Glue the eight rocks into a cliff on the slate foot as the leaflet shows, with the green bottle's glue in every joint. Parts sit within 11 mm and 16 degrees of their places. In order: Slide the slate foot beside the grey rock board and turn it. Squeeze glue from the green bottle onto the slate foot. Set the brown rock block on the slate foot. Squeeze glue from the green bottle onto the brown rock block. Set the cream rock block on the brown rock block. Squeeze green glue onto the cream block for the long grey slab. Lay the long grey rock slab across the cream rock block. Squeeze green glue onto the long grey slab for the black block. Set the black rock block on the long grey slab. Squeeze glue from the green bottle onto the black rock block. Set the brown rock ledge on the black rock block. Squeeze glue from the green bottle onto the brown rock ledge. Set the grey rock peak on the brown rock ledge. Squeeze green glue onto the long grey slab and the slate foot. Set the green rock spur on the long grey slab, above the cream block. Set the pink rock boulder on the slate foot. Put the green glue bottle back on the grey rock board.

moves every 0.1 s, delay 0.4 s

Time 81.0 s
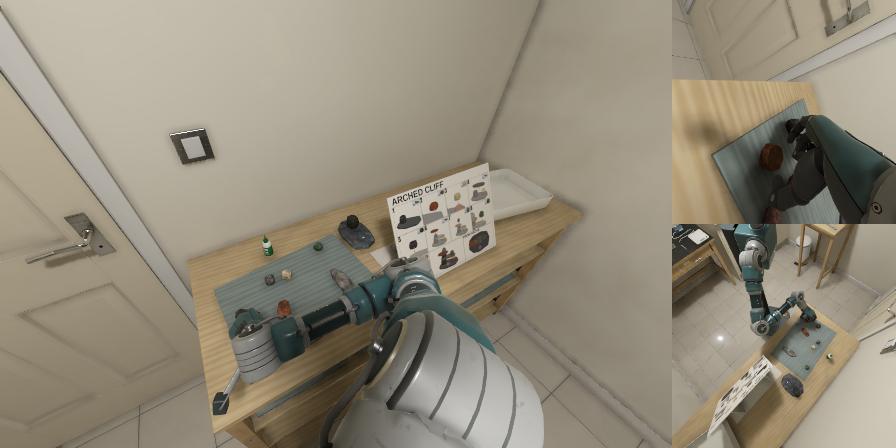C541 R452658321519593532415500553035t515513610i515581611m506543574r490540566l478539560e539609328 E443541

R500505499
R500505499
R500505499
R500505499
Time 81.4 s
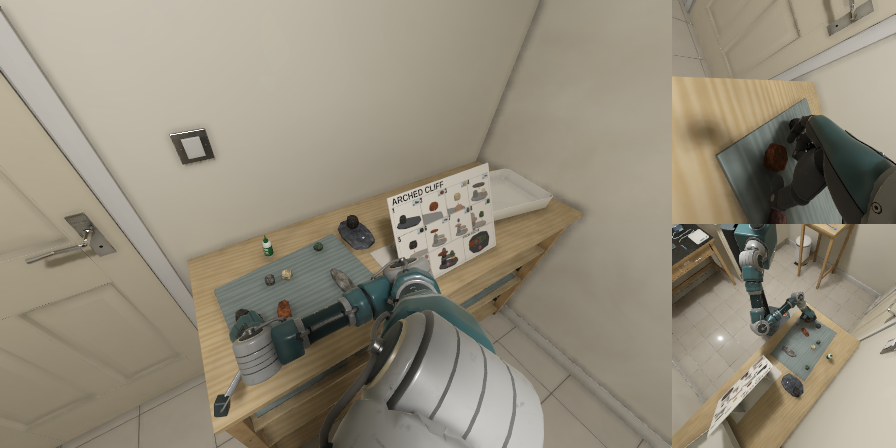C541 R451661321519593532415500553035t515513610i515581611m506543574r490540566l478539560e539609328 E443541

R501505498
R501505498
R500505499
R500499499
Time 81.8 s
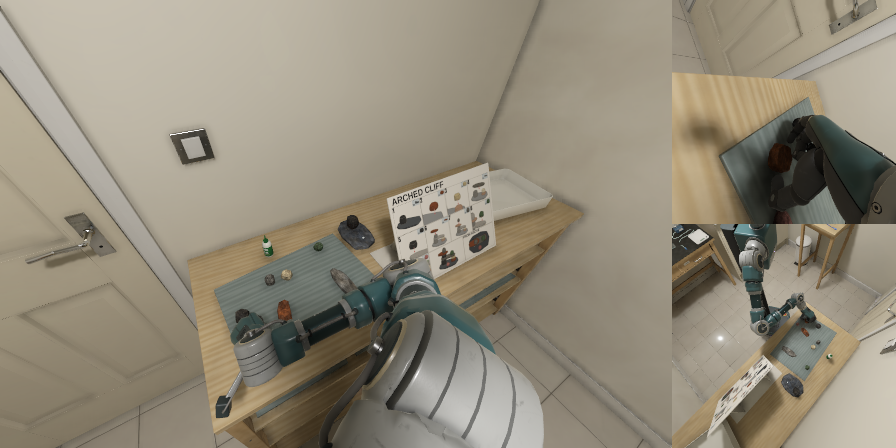C541 R451663321519593532415500553035t515513610i515581611m506543574r490540566l478539560e539610327 E443541

hold
hold
hold
hold
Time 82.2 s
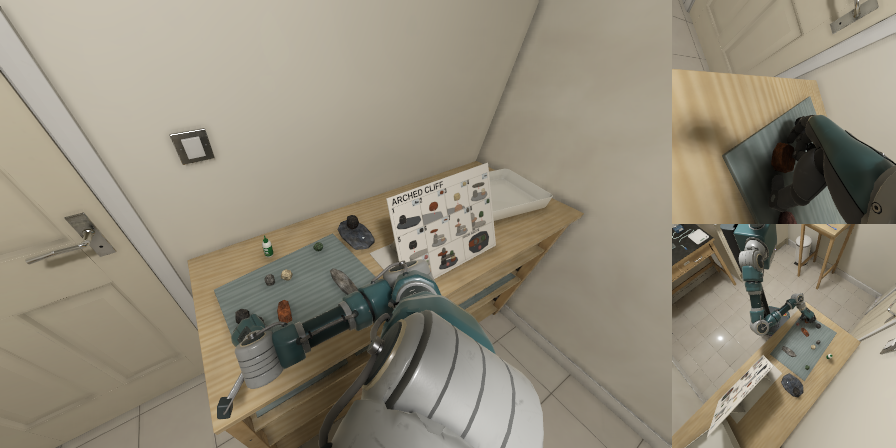C541 R451665321519593532415499553035t515513610i515581611m506543574r490540566l478539560e539611327 E443541

hold
Rt500501500i500499500
Rt500505500i500496499m500500499r500500499l501500499
Rt501509499i501492498m500500497r500500497l501500497
Rt501511498i502489497
Ri501492498m500500497r500500497l501500497
Rt500496498i500504498m500500503r500500502l500500502
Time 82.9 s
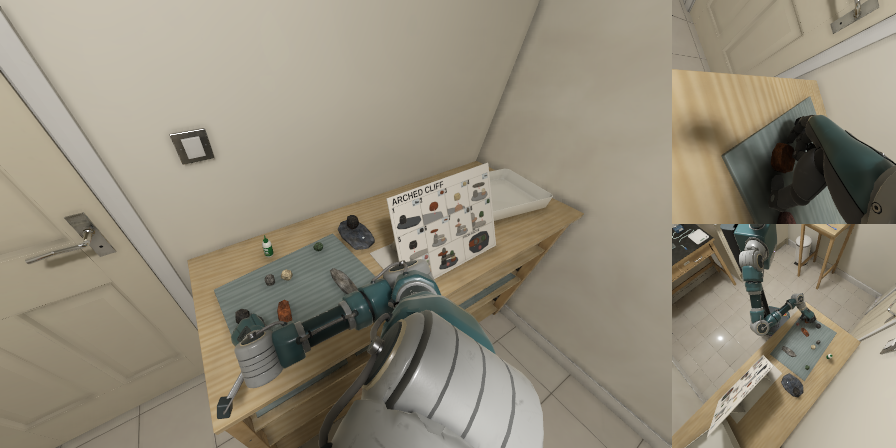C541 R451664321519593532415499553034t515513610i515581611m506543574r490540566l478539560e539611327 E443541

Rt500494498i499506498r500500502
Rt500494498i500506498
R500500498t500498499i500503499r500500501
R500502498i500499500r500500501
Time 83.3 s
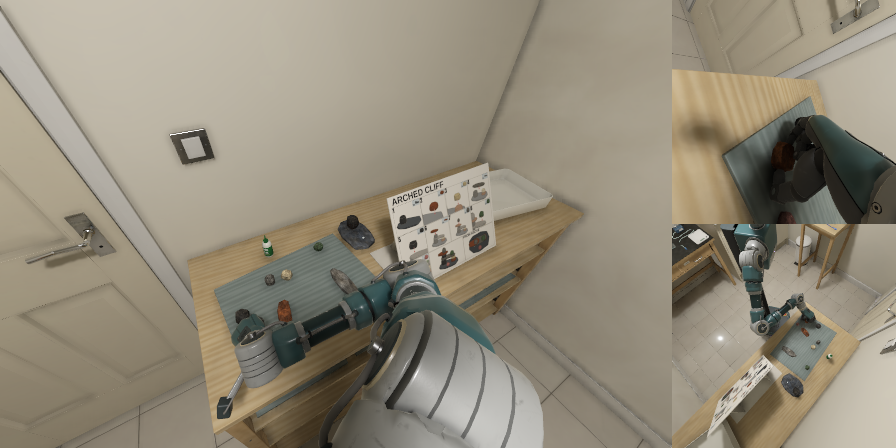C541 R451664321519593532415500553023t516520609i516573609m506543571r490540563l479539557e539611327 E443541

R501503499t500505499i500494501
hold
R500500499t501505499i501495500
Rt501504500i501495500
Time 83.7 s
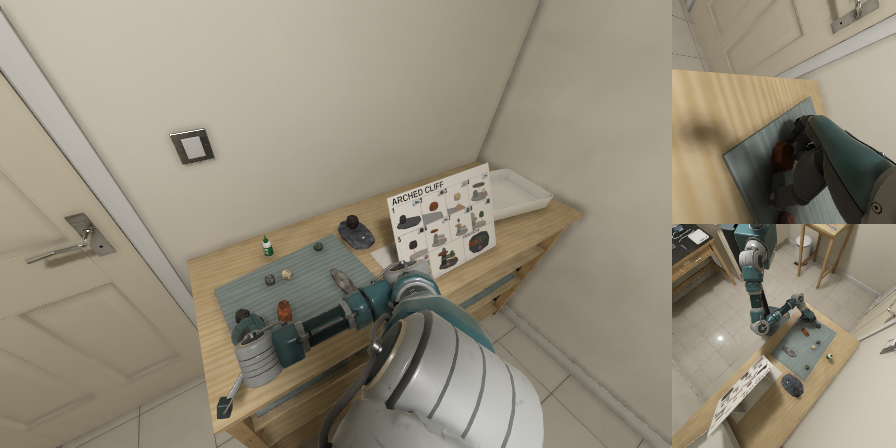C541 R451664321519593532415499553032t516515607i516579607m506543575r490540565l479539559e539611327 E443541

Rt500501500i500498499
Rt500504499i501495498m500500498r500501498l500500499
Rt500507498i501492497m500500497r500500497l500500497
Rt500508498i501491497m500500497l501500497
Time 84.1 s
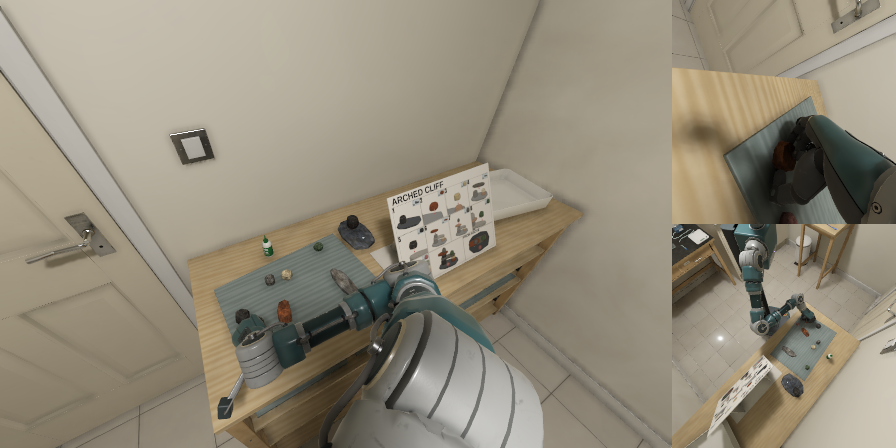C541 R451665321519593532415499553025t516519606i516574608m506543575r490540566l479539559e539611326 E443541

Rt500506499i501494499m500500497r500500497
Rt500503500i500496500m500500497r500500497l501501498
Rm500500497l500500498
Rm500500497r500500497l500500498
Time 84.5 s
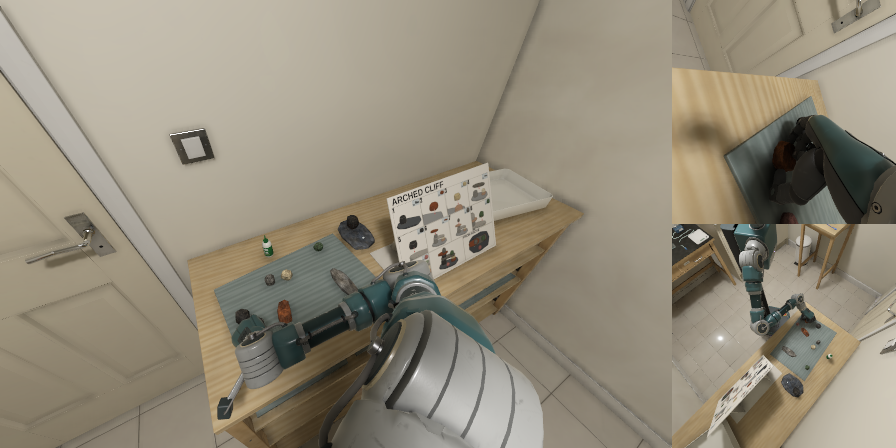C541 R451665321519593532415499553023t516520606i517573607m506544573r490541564l479539558e539611326 E443541

Rm500500497l500500498
R500494499
R500482500500501500500m501500497r499501498l500501498
R504475510500504500500
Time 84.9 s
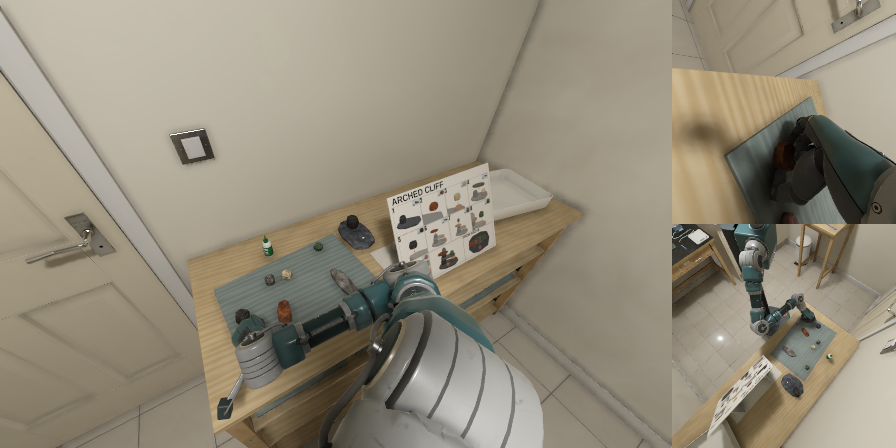C541 R451665321519593532415499553023t516520607i517573607m506544569r490540561l479540555e539611326 E443541

R512479531500511500500
R519487549500517500500t501504499i501495498m500501499r500501499l500501499
R523493557500519500500t500505499i501494498m500501499
R523494558500519500500t500506498i501493497r500501499l500501499e514475512
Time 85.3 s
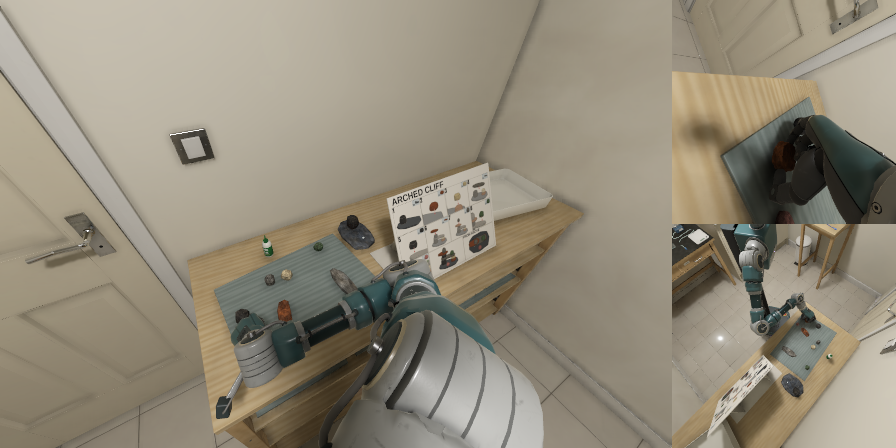C541 R451662321519593532415499553023t516520607i516573608m506544566r490540558l479540553e539610327 E443541

R523495558500519499500t500508498i501492497m500501499r500501499e511476511
R523495558500519500500
R525495557501519500500t501509498i502491497r500501499
R527495556501520500500t501510498i502490497
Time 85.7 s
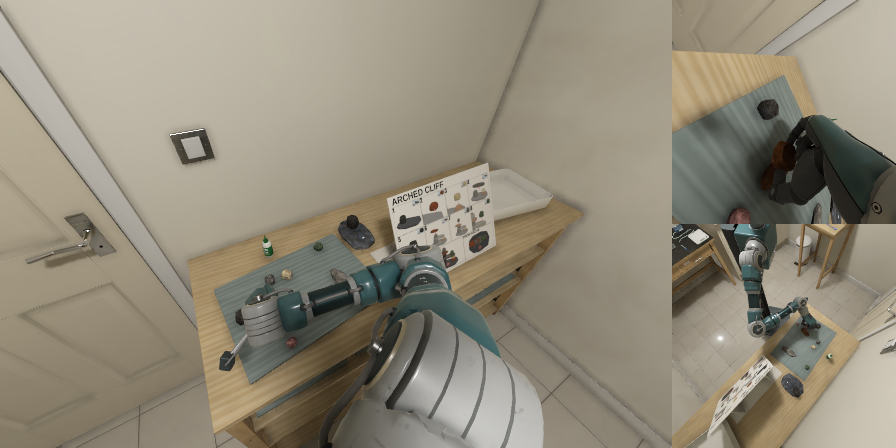C541 R458656339526593527428500570023t516520607i517573608m507544564r490541557l478541551e544602331 E443541

R529495556500522500500
R532495554500524500500
R536494550501526499500
R539494544501527499500
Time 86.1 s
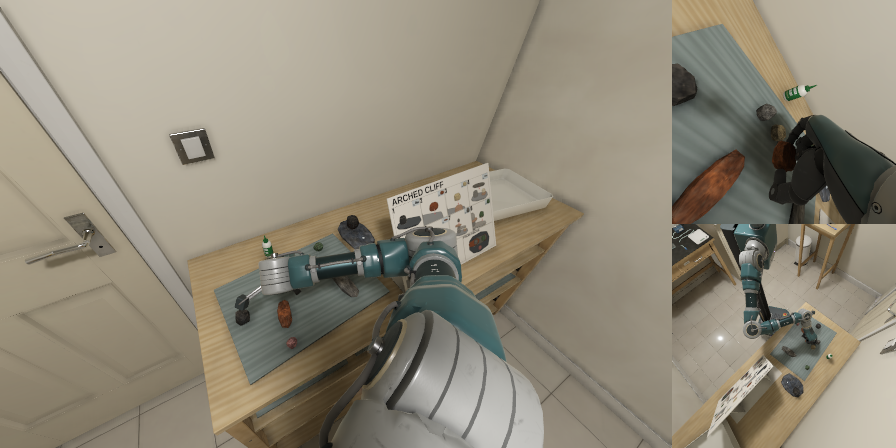C541 R469655364533593518451500587023t516521606i517573607m507545563r490542556l478542551e548594335 E443541

R542494537501527500500e497495504
R544494529500527500500
R544494523500528499500
R545497518500528499500
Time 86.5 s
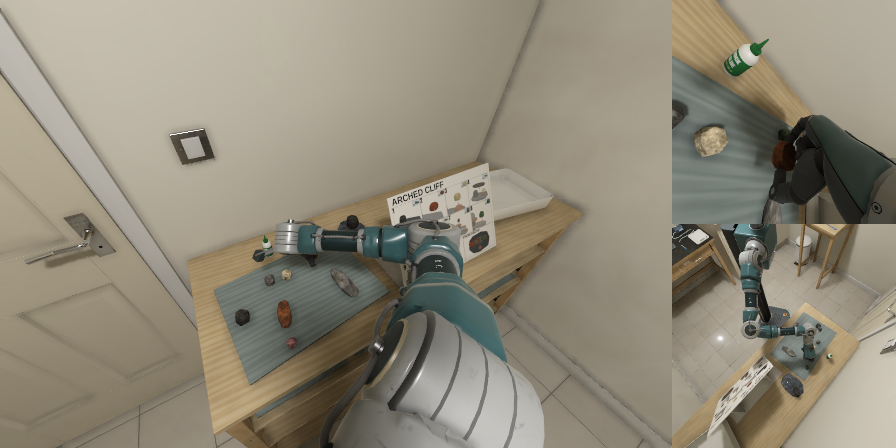C541 R483653388537593505484501599023t516521606i517573608m507545563r490543556l478542551e547591336 E443541

R545501518501528499500
R545507520501527499500
R542516523500525499500
R535522521500520500500
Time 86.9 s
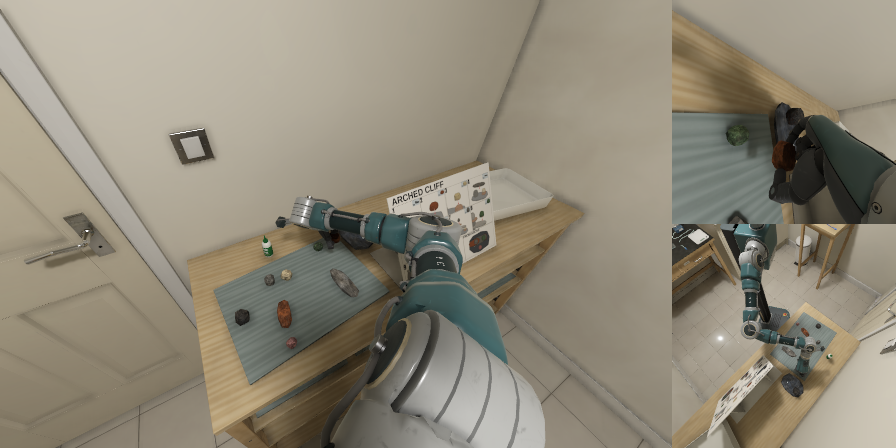C541 R501651401536593489526501597023t516521606i517573608m507545563r490543556l478542551e547589337 E443541

R523522516500513500500
R512516510501507499500
R504507503
hold
